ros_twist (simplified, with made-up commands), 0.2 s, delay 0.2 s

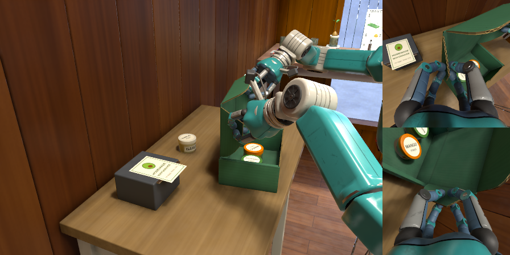R 501 -179 171, 66 50 -56, 75 -42 51, 8, tips 0 -12 123, 12 0 124, 0 10 122, -11 0 121. L 528 68 172, 53 -64 -55, -20 -73 65, 11, tips 0 14 123, 10 0 121, 0 -11 123, -13 0 123. Base. Camera 537 741 486, 13 -90 -42, -99 -14 -2

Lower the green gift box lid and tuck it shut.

right_twist: {linear: {x: -0.047, y: -0.051, z: 0.043}, angular: {x: 0.00, y: 0.01, z: 0.05}}
right_gripper: {position: 0.071}
right_thumb: {thumb_x: 0.000, thumb_y: -0.049, thumb_z: 0.001}
right_index: {index_x: 0.039, index_y: 0.000, index_z: 0.002}
right_middle: {middle_x: 0.000, middle_y: 0.034, middle_z: 0.006}
right_ring: {ring_x: -0.041, ring_y: 0.000, ring_z: 0.001}
left_twist: {linear: {x: -0.031, y: 0.062, z: 0.038}, angular: {x: 0.02, y: 0.00, z: -0.01}}
left_gripper: {position: 0.070}
left_thumb: {thumb_x: 0.000, thumb_y: 0.044, thumb_z: 0.000}
left_index: {index_x: 0.025, index_y: 0.000, index_z: 0.002}
left_middle: {middle_x: 0.000, middle_y: -0.047, middle_z: 0.001}
left_ring: {ring_x: -0.037, ring_y: 0.000, ring_z: 0.004}
cmd_vel: {linear: {x: 0.000, y: 0.000}, angular: {z: 0.00}}
